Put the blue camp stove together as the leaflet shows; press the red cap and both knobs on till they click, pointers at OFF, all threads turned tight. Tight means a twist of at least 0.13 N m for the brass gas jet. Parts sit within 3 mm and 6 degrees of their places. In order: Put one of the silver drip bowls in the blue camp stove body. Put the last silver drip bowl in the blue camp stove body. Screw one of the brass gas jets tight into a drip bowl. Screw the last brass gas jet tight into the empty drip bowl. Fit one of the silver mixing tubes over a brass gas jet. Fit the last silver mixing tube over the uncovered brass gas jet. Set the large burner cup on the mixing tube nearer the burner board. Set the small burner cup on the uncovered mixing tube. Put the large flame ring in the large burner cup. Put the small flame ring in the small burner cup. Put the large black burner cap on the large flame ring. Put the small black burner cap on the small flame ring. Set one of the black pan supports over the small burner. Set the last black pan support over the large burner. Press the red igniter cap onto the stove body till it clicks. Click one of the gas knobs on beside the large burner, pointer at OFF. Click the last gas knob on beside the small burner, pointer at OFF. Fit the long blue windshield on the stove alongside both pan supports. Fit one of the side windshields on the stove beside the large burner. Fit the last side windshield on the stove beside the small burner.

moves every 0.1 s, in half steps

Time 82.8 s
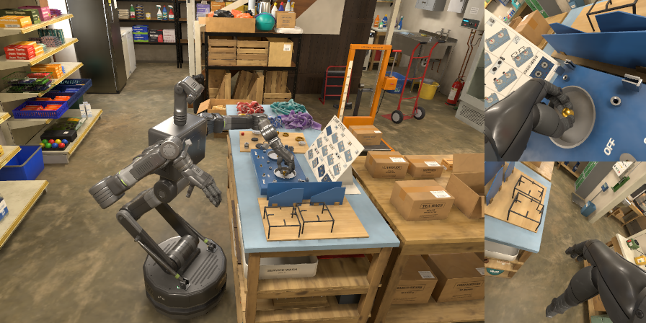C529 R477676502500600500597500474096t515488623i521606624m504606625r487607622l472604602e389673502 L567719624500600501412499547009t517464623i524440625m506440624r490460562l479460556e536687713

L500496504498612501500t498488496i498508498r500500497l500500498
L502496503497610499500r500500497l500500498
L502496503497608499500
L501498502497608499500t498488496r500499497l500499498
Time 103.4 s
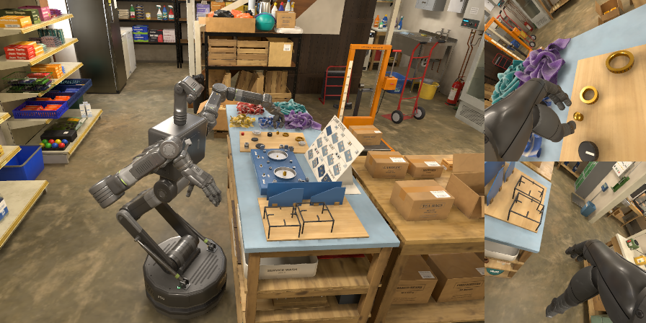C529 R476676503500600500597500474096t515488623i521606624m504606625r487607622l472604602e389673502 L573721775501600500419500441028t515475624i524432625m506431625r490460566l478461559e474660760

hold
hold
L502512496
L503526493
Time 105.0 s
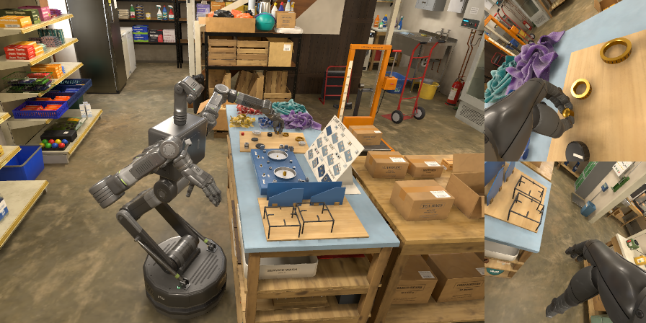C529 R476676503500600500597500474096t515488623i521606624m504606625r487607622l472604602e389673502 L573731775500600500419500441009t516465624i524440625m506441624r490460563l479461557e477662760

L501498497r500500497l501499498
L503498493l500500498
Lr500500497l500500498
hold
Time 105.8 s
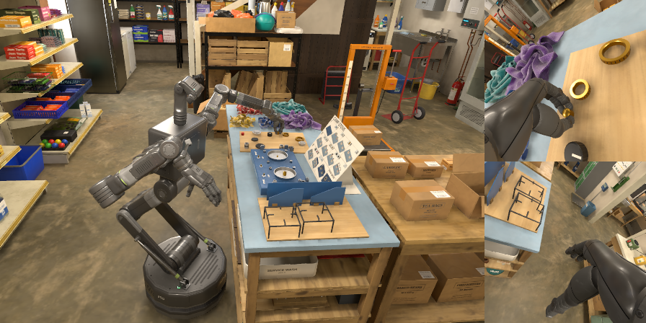C529 R476676503500600500597500474096t515488623i521606624m504606625r487607622l472604602e389673502 L573731774500600500419500441009t516465624i524441625m506442625r490459558l478459552e477662760

L501484497m500505498l500499499
L500470488i499506498r499499499
L499458471t500489496r499499499
L495454440t500491497i499504498m500504498r499498499e489496502
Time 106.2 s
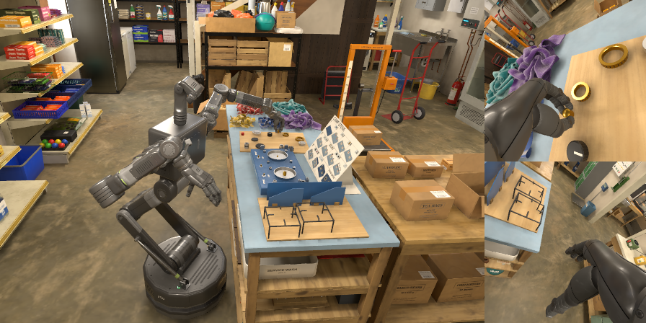C529 R476676503500600500597500474096t515488623i521606624m504606625r487607622l472604602e389673502 L573726772500600500419500441009t515466624i524441625m506441625r490458556l478458551e476661760

L491462407t500492497
L488470383r500499500
L488476374t500489496i499506498m500505498
L488478372t500486495i498507498m500506497
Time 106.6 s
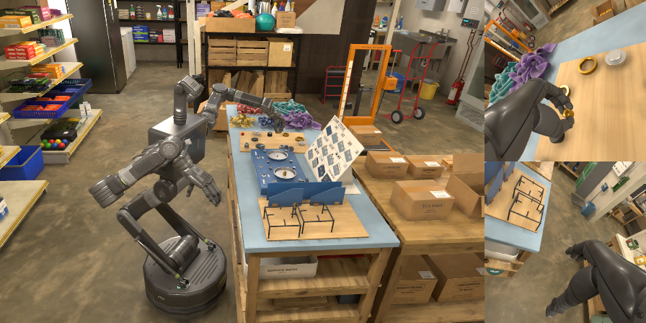C529 R476676503500600500597500474096t515488623i521606624m504606625r487607622l472604602e389673502 L571719752500600501419500441009t515466624i524441625m506441624r490457556l478458551e475661760

L488480372m500507497
L490480373
L490480373498500501500
L488478372
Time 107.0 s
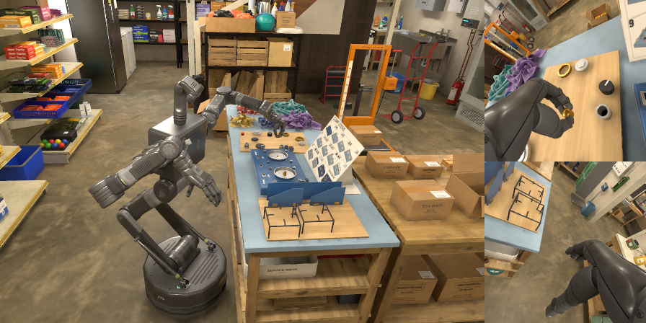C529 R476676503500600500597500474096t515488623i521606624m504606625r487607622l472604602e389673502 L568715726500600500419500441009t515465623i523441625m506441624r490457556l478458551e484666759

L488478372
L488478372
L488480372
L489482385e607576429
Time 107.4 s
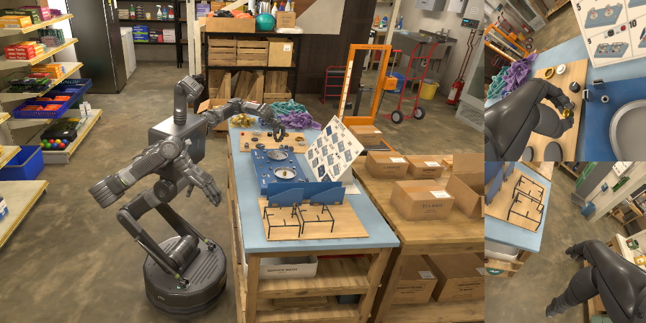C529 R476676503500600500597500474096t515488623i521606624m504606625r487607622l472604602e389673502 L566711701500600500419500441009t515465623i523441625m506441624r490457556l478458551e503681751

L491486407e581532440
L494490427e556490457
L494492439e542464465
L494496439e540458462
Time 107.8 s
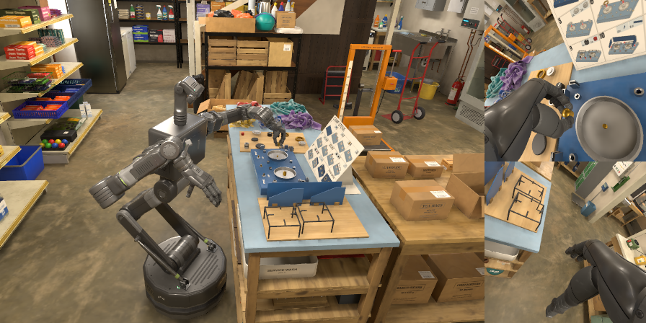C529 R477676502500600500597500474096t515488623i521606624m504606625r487607622l472604602e389673502 L564709685500600500419500441009t515465623i523441625m506441624r490457556l478458551e517683741

L493510430e543466458
L493524430e542480454
L495532449e529496466
L497528476
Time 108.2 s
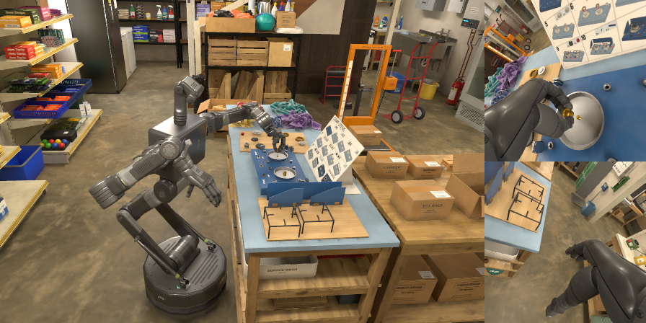C529 R477676502500600500597500474096t515488623i521606624m504606625r487607622l472604602e389673502 L563713672500600501419500441009t515465623i523441625m506441624r490457556l478458551e524678733

L500518496
hold
hold
hold
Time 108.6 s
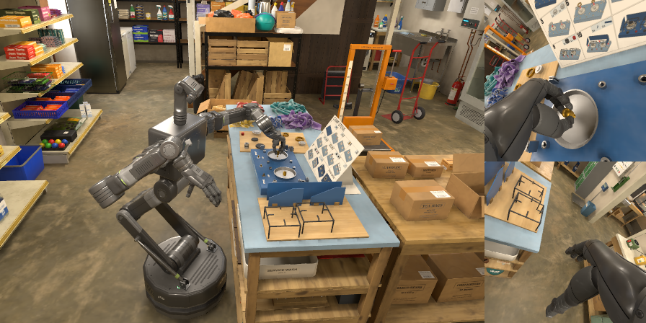C529 R476676502500600500597500474096t515488623i521606624m504606625r487607622l472604602e389673502 L563715672500600500419500441009t515465623i523441625m506441624r490457556l478458551e524679733

hold
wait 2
L498498504
hold
hold
